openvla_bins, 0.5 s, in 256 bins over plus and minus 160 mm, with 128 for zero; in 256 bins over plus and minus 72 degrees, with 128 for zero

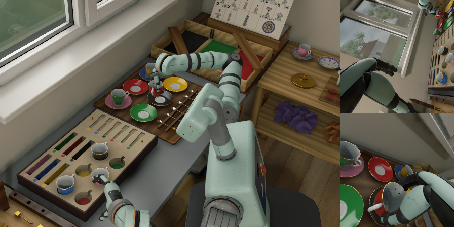R -62 -122 1898, -6 76 64, -24 -64 73, 53, tips 12 7 105, 20 73 106, 5 72 105. L -187 229 1159, -59 34 73, 15 94 -32, 81, tips 13 10 103, 18 -89 104, 3 -90 105. Camera 1259, 7 -77 -64

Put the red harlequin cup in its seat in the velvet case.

95 174 64 132 86 93 120 128 128 128 128 128 128 128 128 128 128 128 128 128 128 128 255 128 128 128 128 128 128 128 128 128
